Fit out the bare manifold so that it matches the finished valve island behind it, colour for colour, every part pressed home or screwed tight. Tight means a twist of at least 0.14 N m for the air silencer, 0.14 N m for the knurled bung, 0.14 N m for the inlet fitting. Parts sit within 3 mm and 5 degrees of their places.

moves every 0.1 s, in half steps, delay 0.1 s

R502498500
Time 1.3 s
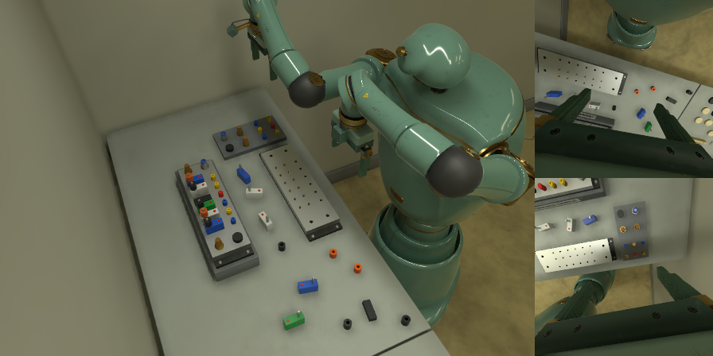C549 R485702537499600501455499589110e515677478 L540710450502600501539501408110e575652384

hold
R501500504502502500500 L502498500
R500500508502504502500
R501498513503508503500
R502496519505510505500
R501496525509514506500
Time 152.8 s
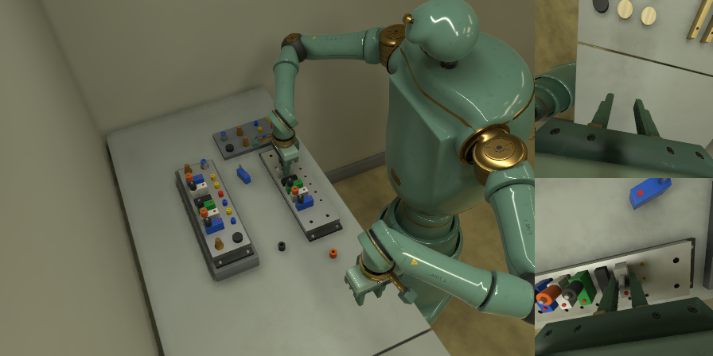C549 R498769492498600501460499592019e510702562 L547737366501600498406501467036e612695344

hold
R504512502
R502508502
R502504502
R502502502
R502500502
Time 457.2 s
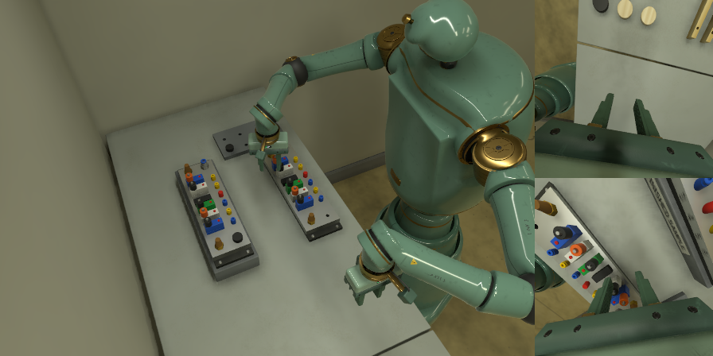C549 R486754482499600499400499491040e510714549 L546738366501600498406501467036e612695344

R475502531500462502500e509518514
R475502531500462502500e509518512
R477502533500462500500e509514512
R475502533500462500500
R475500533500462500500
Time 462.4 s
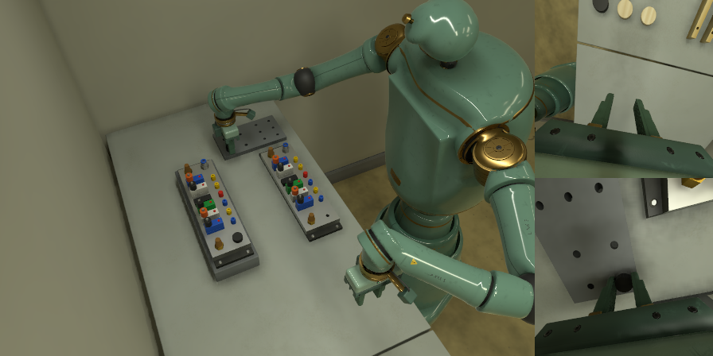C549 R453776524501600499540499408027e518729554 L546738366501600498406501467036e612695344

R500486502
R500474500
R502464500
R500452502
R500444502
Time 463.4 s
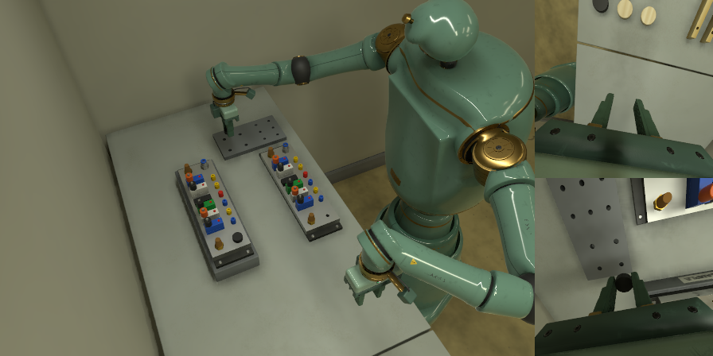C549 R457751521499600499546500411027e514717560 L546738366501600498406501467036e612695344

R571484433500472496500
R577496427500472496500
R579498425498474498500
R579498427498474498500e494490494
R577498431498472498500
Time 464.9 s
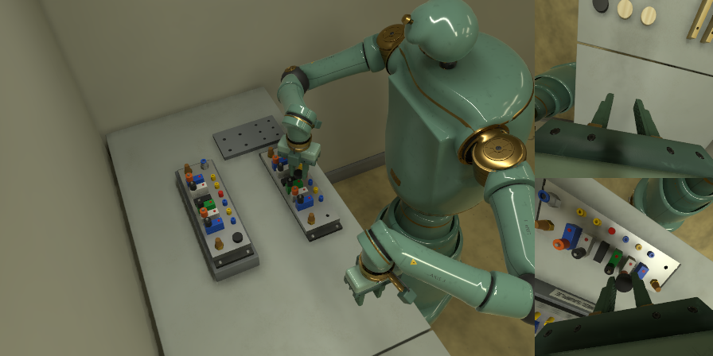C549 R514750466501600500594499465027e509716535 L546738366501600498406501467036e612695344

R573506429500474500500e507496424
R567512433500476500500e511500428
R554528446498476500500
R540546464498480498500
R521554483498488498500
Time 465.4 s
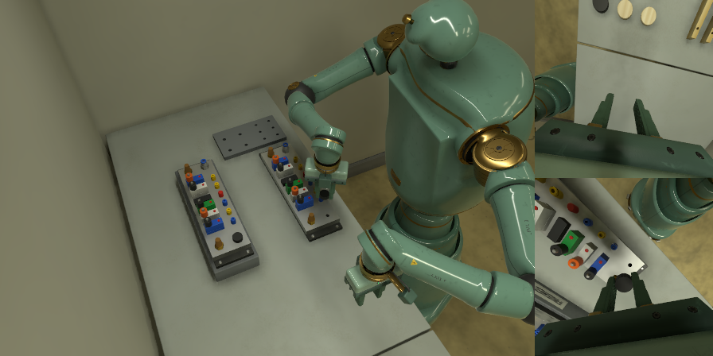C549 R529756451501600501599499486027e513720518 L547738366501600498406501467036e612695344

R508554494
R502546500
R502536502500500502500
R502524502
R502516502
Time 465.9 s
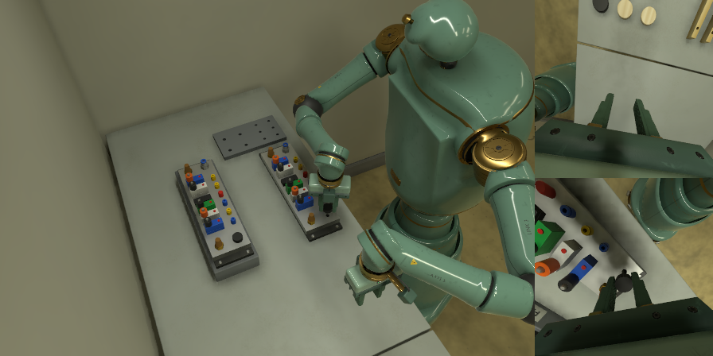C549 R530767450501600500599499488027e518729519 L546738366501600498406501467036e612695344

R500508502
hold
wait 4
R502500502
R504502502
hold
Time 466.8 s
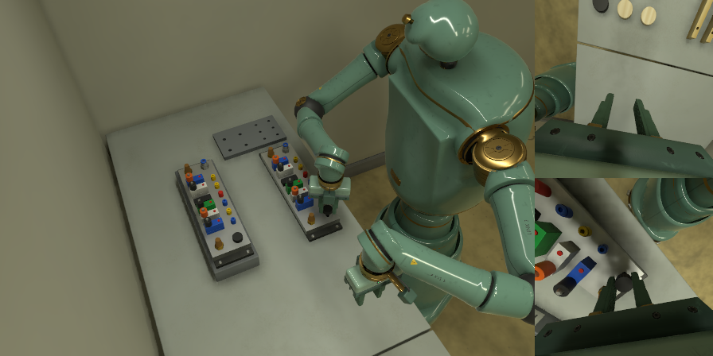C549 R530768451501600500599499488027e519730520 L546738366501600498406501467036e612695344

R502502500
R500502500
R500504500
hold
R500502500
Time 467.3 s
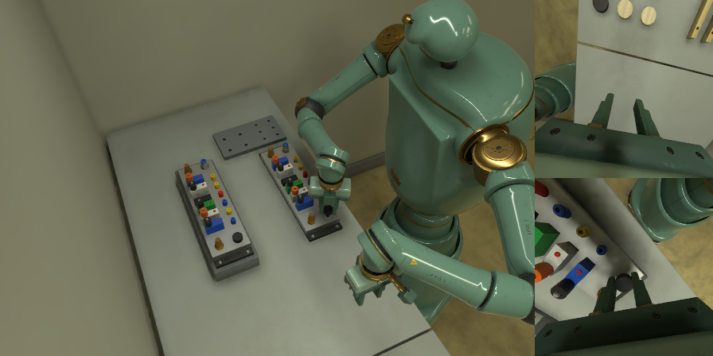C549 R530769451501600500599499488027e519731520 L546738366501600498406501467036e612695344

R500502500
R502504500e508510500
R502504502
R502504502
R500502500
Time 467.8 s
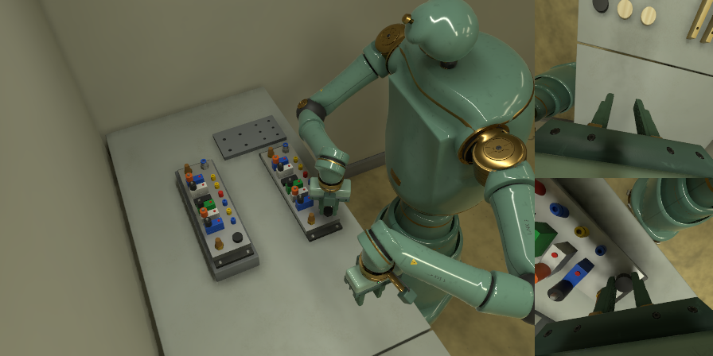C549 R530770451501600500599499488027e521733520 L547738366501600498406501467036e612695344

R500502500
R500504500
hold
R502502500
hold
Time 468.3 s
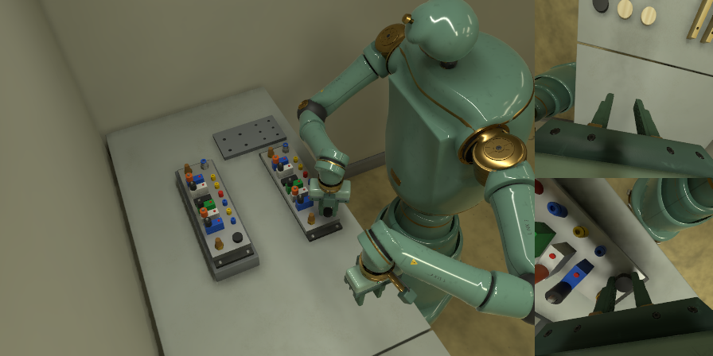C549 R530771451501600500599499488027e521733520 L546738366501600498406501467036e612695344

hold
hold
hold
R502498500500516500500
R502498500500534500500
R502498500500556500500
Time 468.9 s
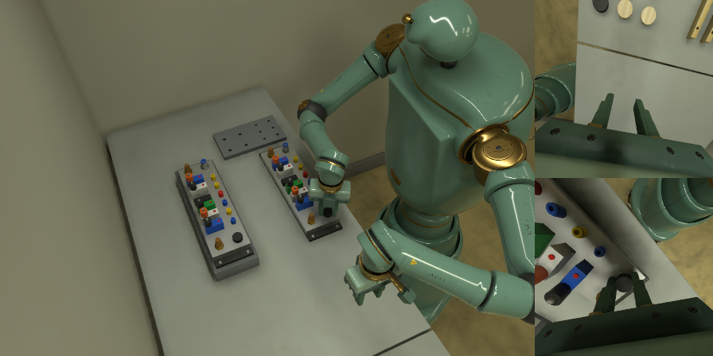C549 R530771451501600500598499481027e521733520 L546738366501600498406501467036e612695344

R502498500500572500500e490486502
R502498500500588500500
R502498500500598500500
R502498500500600500500e488482502
R502498500500600500500
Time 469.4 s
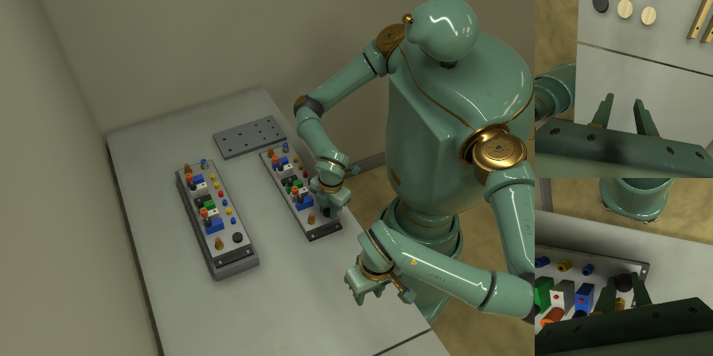C549 R531772450501600500559499420027e517728520 L546738366501600498406501467036e612695344

R502498500500600500500
R502496500500602500500e488482500
R500496500500602500500
R500496500498602500500
R500496500500600500500
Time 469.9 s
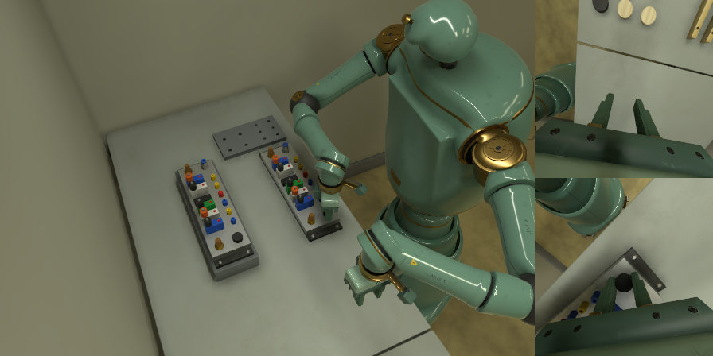C549 R531772449500600499473499404027e514723520 L546738366501600498406501467036e612695344

R500496502500602500500e492482500
R500496502500600500500
R502496502500600500500
R502496502500602500500
R502496502500602500500e492482500
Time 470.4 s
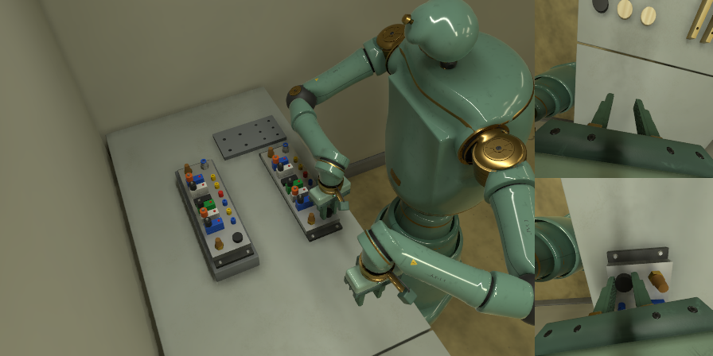C549 R530772448499600499407499463027e512717520 L546738366501600498406501467036e612695344

R502496502500602500500
R502496502500602500500
R502496502500602500500
R502496502500600500500e494482498
R504496502500600500500
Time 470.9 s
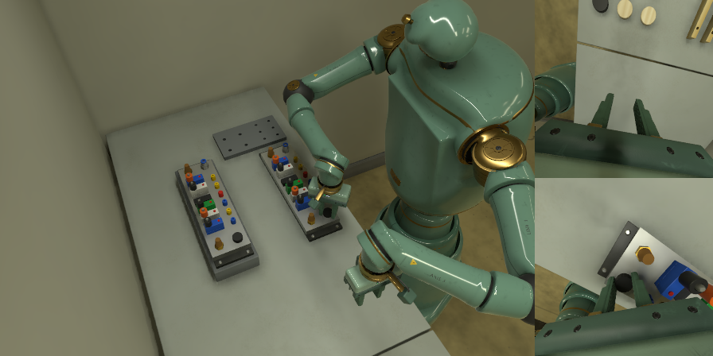C549 R529772449499600500410499544027e510713519 L546738366501600498406501467036e612695344

R504496502500600500500
R504496502500602500500
R504496502500602500500e496482498
R504496502500592500500
R504496502500582500500
